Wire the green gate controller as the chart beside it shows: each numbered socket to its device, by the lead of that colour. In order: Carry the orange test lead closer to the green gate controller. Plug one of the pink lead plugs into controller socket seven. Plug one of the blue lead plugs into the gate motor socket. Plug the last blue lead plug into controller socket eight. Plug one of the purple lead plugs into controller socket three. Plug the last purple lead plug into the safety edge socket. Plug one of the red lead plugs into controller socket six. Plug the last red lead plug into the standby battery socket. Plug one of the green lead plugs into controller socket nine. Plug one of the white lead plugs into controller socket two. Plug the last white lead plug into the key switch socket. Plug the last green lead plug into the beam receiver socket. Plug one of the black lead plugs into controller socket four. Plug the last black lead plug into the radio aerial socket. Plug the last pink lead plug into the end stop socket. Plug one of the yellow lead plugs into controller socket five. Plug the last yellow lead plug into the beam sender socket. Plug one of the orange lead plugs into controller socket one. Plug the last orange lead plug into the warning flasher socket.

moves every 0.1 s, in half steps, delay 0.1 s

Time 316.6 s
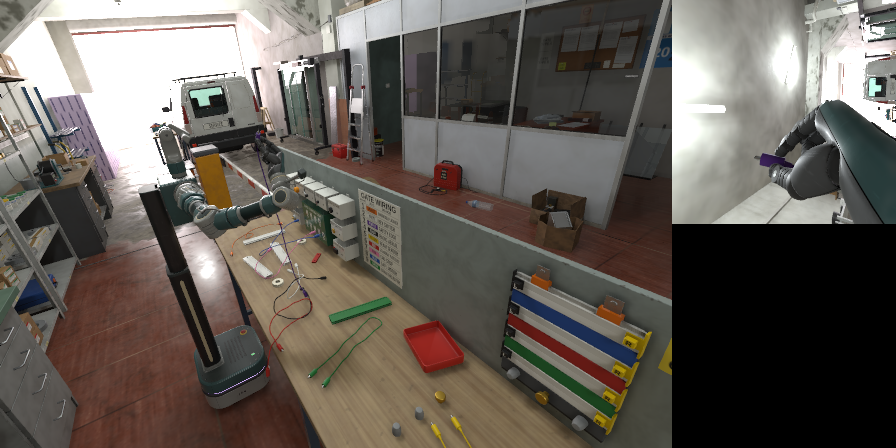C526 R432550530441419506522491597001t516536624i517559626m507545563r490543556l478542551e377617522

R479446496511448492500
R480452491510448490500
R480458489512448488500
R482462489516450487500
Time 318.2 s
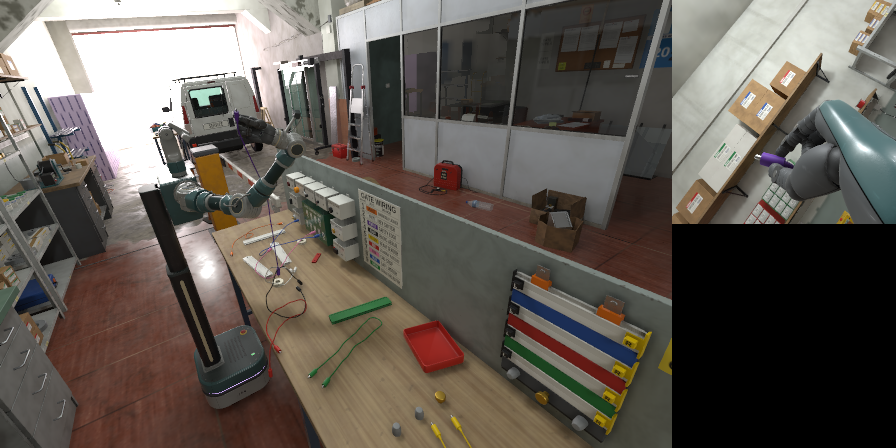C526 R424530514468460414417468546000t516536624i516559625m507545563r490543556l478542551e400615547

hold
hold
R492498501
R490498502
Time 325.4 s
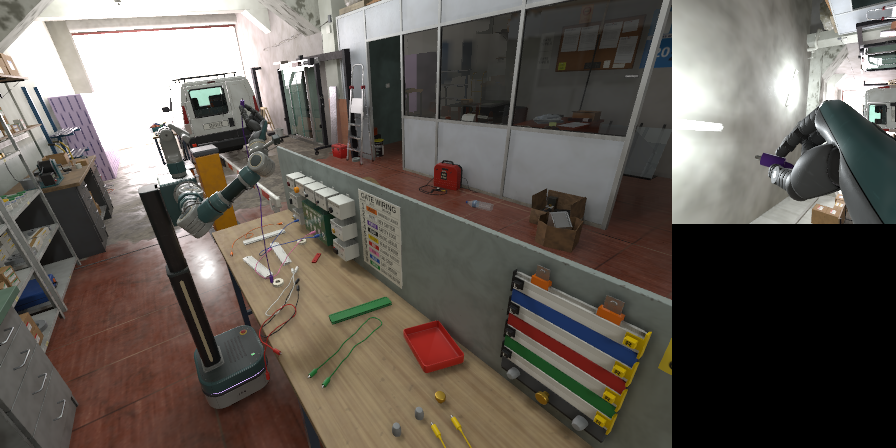C526 R419526552445418519541494591001t516536624i516559626m507545563r490543556l478542551e364612514

R514510501500526498500t500507498i501492497
R522514500500540498500
R531518501500548498500
R537520502500554498500t501508498i502491498
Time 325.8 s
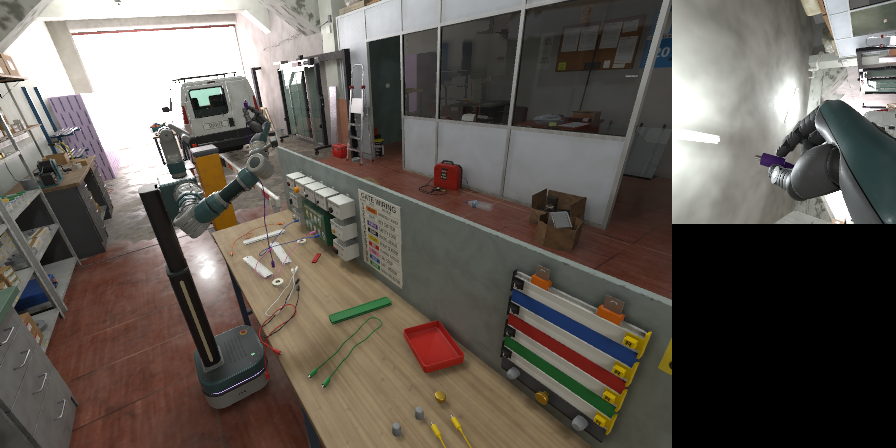C526 R423528552449419528555494583001t515535624i516559625m507545563r490543556l478542551e361611513

R541520503500554498500t501510497i502489497e474500490
R545518502500554500500t501512496i502487496e482504493
R549516503500554502500t502514495i502486494
R556516504500554502500t502516495i502484494
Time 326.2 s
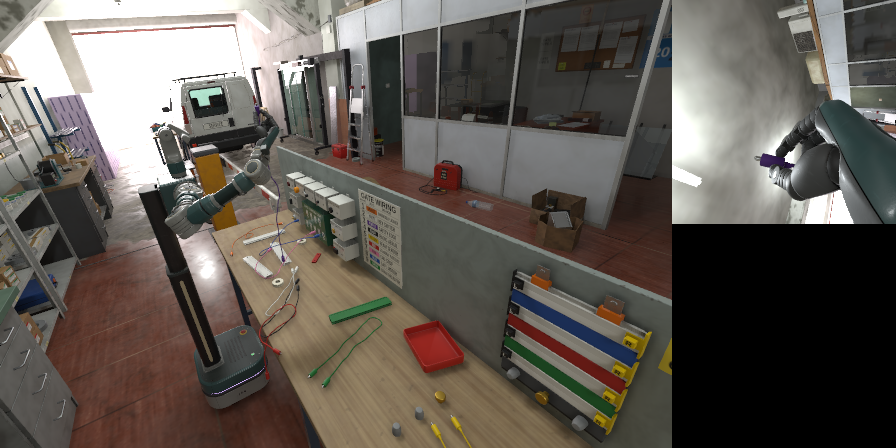C526 R432532552462419545582493556001t515536624i516559626m507545563r490543556l478542551e356610511

R562512505502554502500t502518493i503483493
R568510506500554502500
R574508505498554502500
R576502505496554503500t501512496
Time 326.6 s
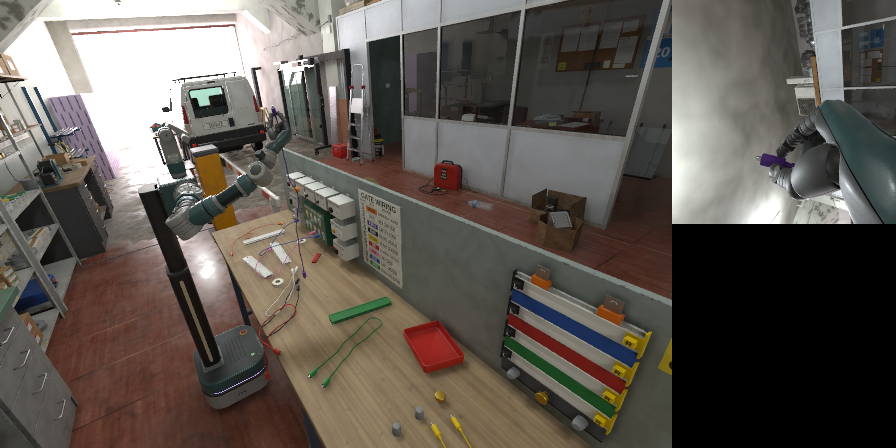C526 R447535553483419556598493520000t516541622i517554624m507545563r490543556l478542551e357612511

R576498503493554505500
R571494499489550508500t499494502i498505502m499499512r501497511l501497509
R542494499493532505500t499498502i499502502
hold
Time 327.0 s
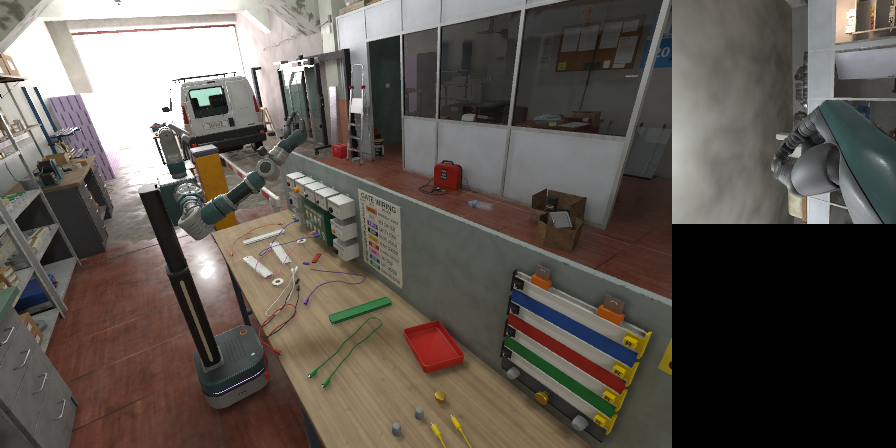C526 R464536554508422562599497483000t515542622i517553624m506544565r490542558l478541553e366614515

R496498501500502500500t500502501i500498501
Rt500504500i500496500
R494498501t500501500
Rt501509497i502490496m501500498r499500498l500500498
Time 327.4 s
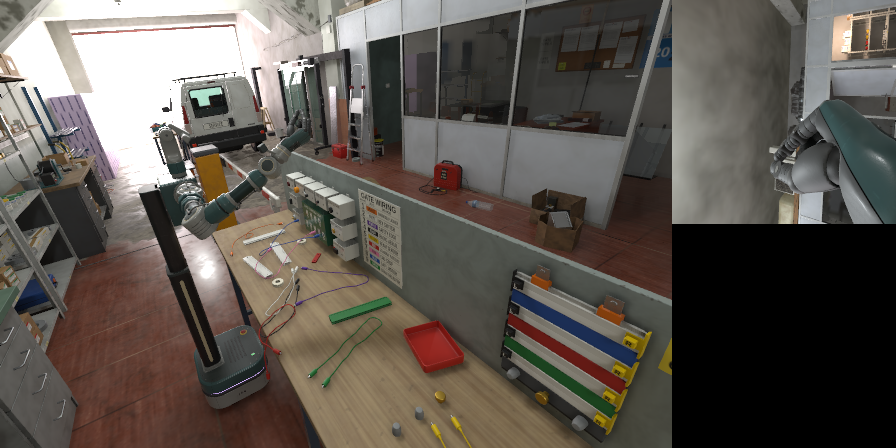C526 R466535553512423562597497478000t515541624i516554626m506544574r491540566l479539560e367614516

Rt501507498i501493498m501500497r500500497l501500497
Rt501505499i501496499m500500497r500500497
Rm500500497r500500497l501500497
Ri501495498m500500497r500500497
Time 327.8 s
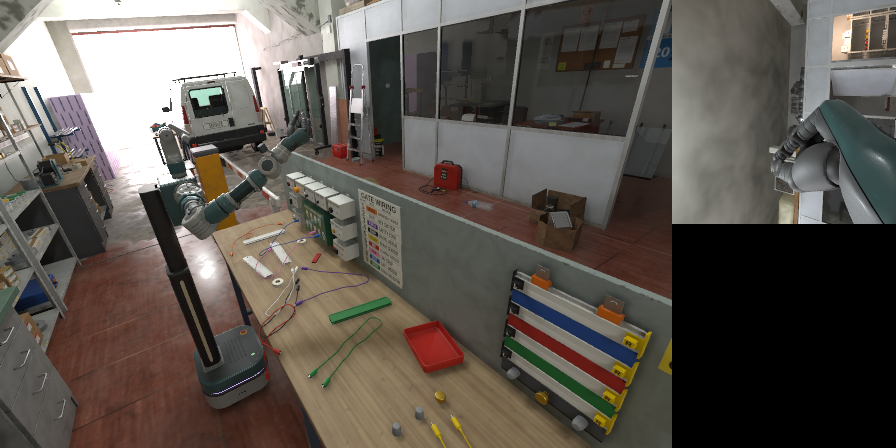C526 R466535553512423562597497478000t515542624i516553626m506544572r490540564l479539557e367614516

R494508501499502506500t500503499i500498499r500500499
R493526497497504517500t500495500i499505500m500500501r500500501l500500501
R492546489497506529500t500486500i499514500m500500504r500500502l500500503
R493564485497508539500t500483500i498515500m500500505r500500502
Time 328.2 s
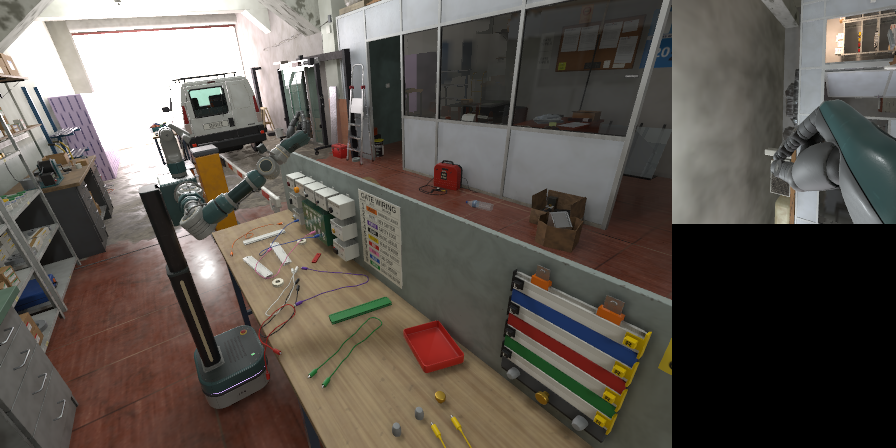C526 R467538553517424563597502477000t515541625i516554626m506544569r491540562l479539556e364614514

R495574483498512547500i499512500m500500502r500500502l500500503
R497580482499514549500t500494500m500500502r500500502
R497582482503516548500m500500501
R499586482505518548500e452466492
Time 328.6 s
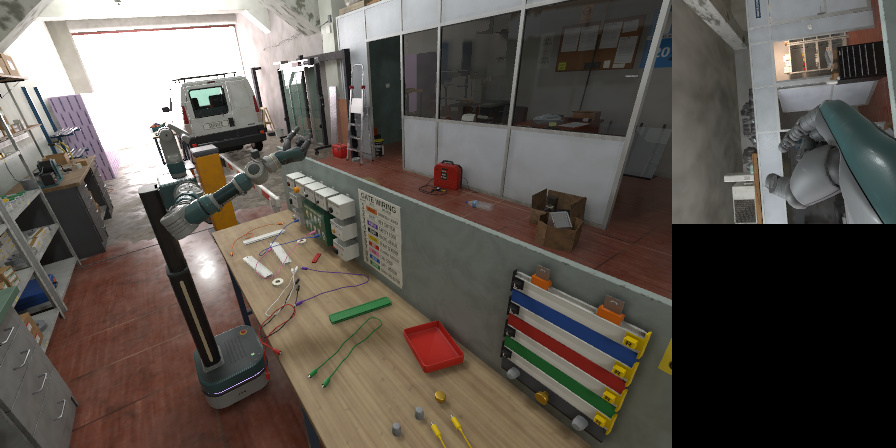C526 R468553548545434561590532469016t515525625i515569626m506544574r491540565l479539559e351608509

R503588481506520548500e463468497
R505588481508522545500e473474499
R505588481510524545500
R504588479512526545500
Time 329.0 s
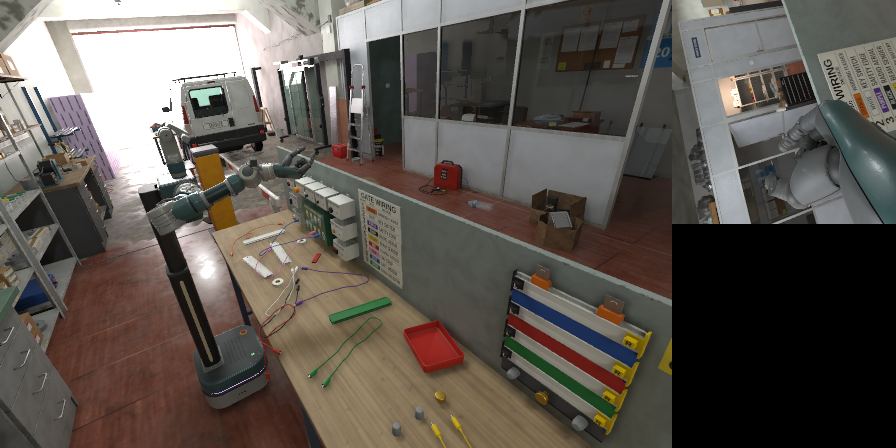C526 R469572543572452550568561460017t515524625i515569626m507544574r491540565l479539560e343603508

R504590479514526542500
R504590477515526540500
R504592479515526540500
R504592479517528540500
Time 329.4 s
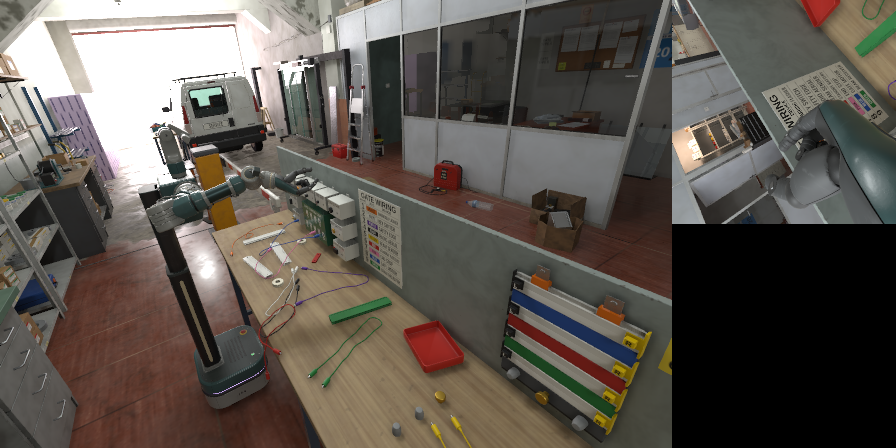C526 R471592537591473530538582457017t515524625i515569626m507544574r491540565l479539560e343601509

R504594479519530539500
R504596477519530539500
R502596477521528539500
R500596478521528537500
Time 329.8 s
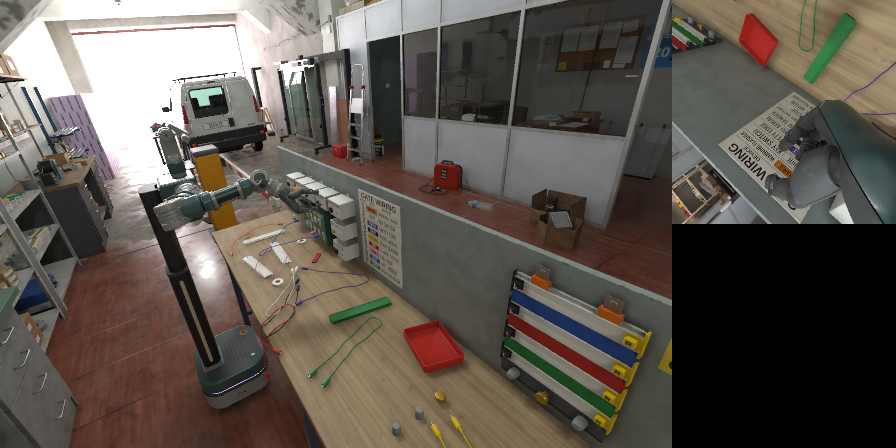C526 R473613531600498508505593464017t515524625i515569626m507544574r491540565l479539560e349602510

R500598476523530537500
R498600476524530534500
R494602477524530534500
R491602475526528534500
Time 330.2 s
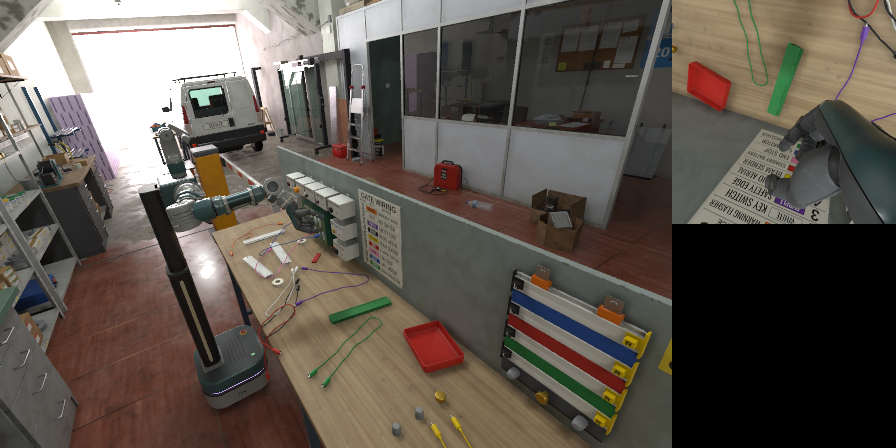C526 R474635525596524490474595482017t515524625i515569626m507544574r491540565l479539560e358605512

R488604476528528534500
R483606475528528532500
R479608475530526531500
R473610476532526529500
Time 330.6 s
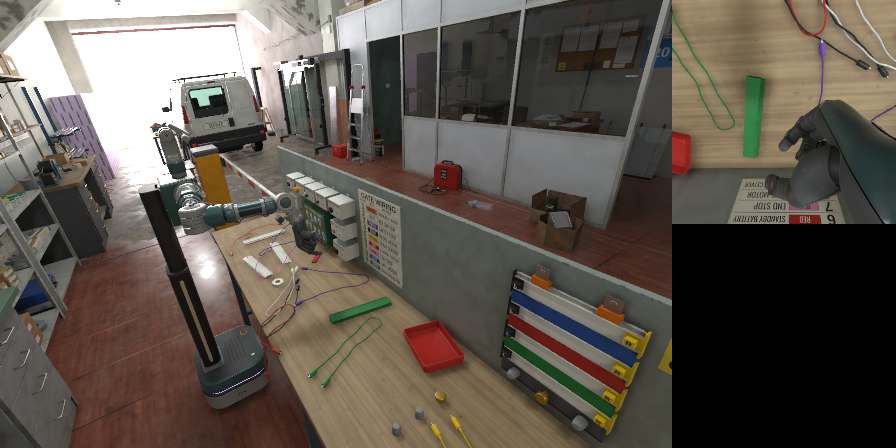C526 R471658520584549478451587508017t515524625i515569626m507544574r491540565l479539560e365610515

R470604479531524527500
R466594480529520523500
R469576485526516518500
R476554490519512513500
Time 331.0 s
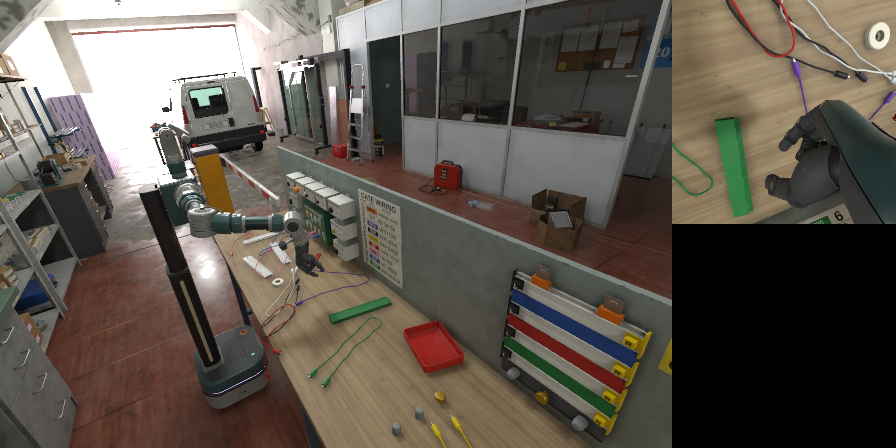C526 R466681515568570479439571536017t515524625i515569626m507544574r491540565l479539560e370615517

R485530495511506506500
R489512498505502503500
hold
hold
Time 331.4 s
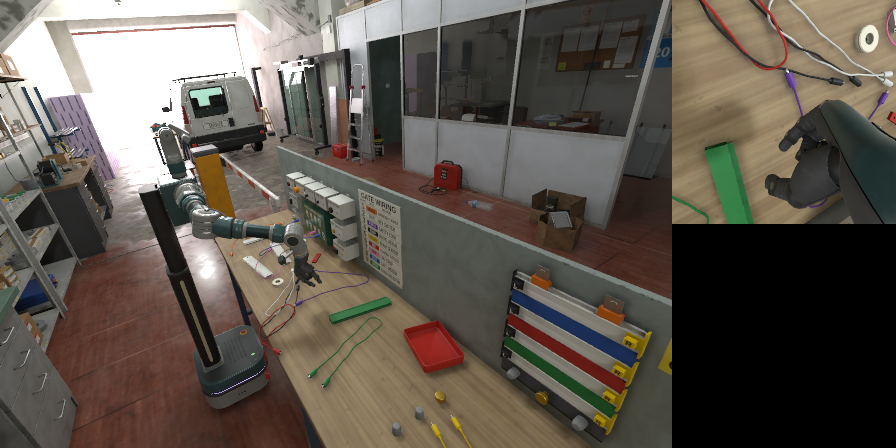C526 R462690513563576482437563546017t515524625i515569626m507544574r491540565l479539560e371617518

R498498502
hold
hold
R500498502
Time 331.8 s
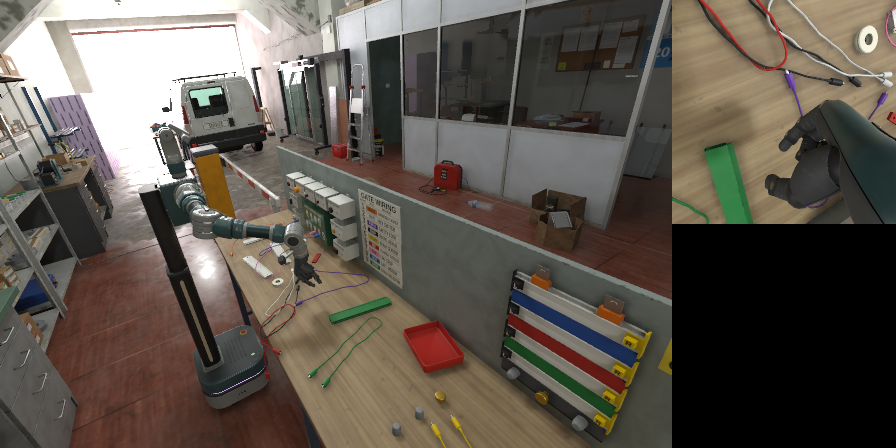C526 R462690513563576482437563546017t515524625i515569626m507544574r491540565l479539560e371617518

hold
hold
hold
R489502516503510504500
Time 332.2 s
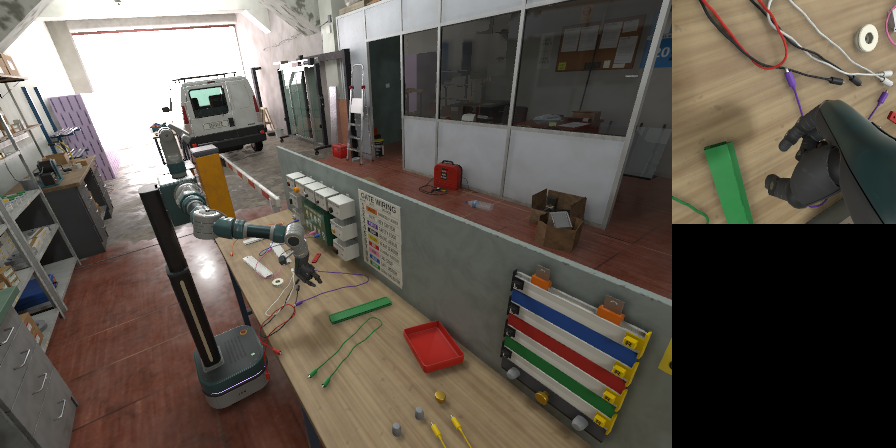C526 R463690513563576482437563546017t515524625i515569626m507544574r491540565l479539560e372617518

R479508532506522511500
R470514550511534516500
R465518563514542520500
R464518569516546522500
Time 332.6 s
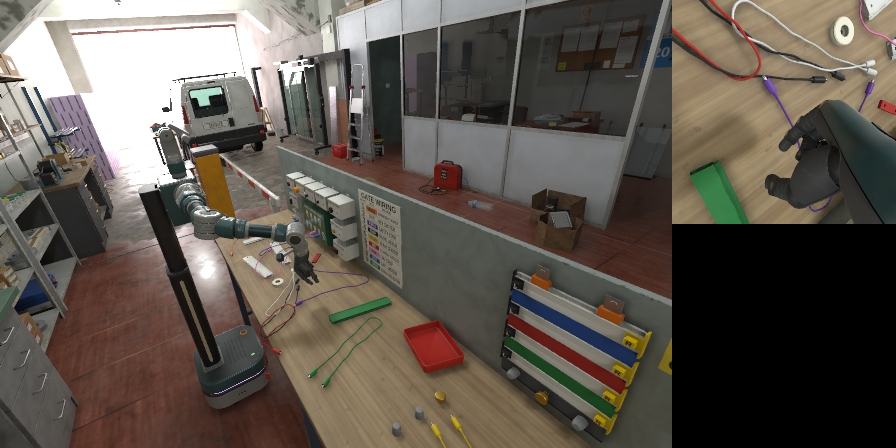C526 R458692520552582476441555560017t515524625i515569626m507544574r491540565l479539560e372618519

R464518571516546523500
R467518575518546523500
R471520578520544523500
R476518582520544521500
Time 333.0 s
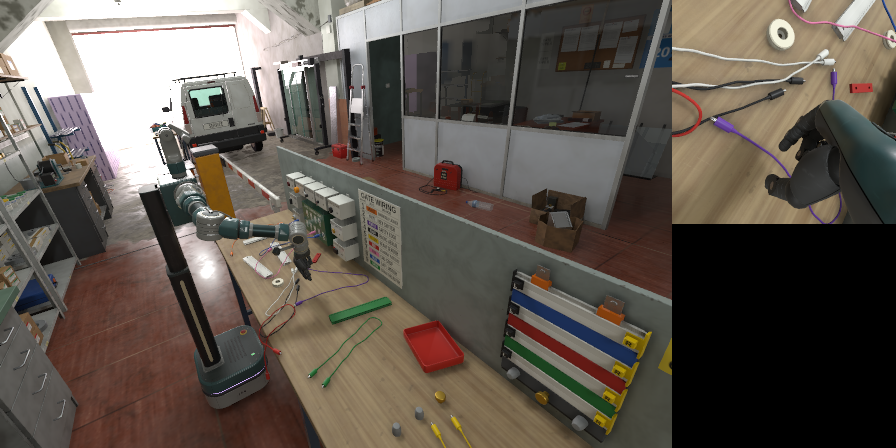C526 R451697535529592473458537583017t515524625i515569626m507544574r491540565l479539560e373620519

R480518583520544521500
R485516588520544523500
R490516589519544525500
R496518592517542527500e534532529
